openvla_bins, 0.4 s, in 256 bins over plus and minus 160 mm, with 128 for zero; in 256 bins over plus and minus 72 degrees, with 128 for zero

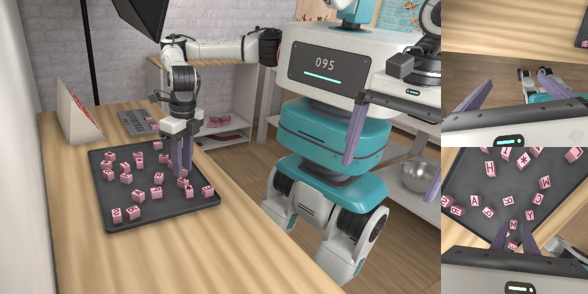R -107 61 860, -6 87 48, 53 -38 76, 34. L 286 47 529, -6 88 47, -68 -38 62, 128. Base. Camera 530, 6 -88 -48

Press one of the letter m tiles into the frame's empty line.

129 135 127 128 129 129 68 128 128 128 128 128 128 255 128 128 128
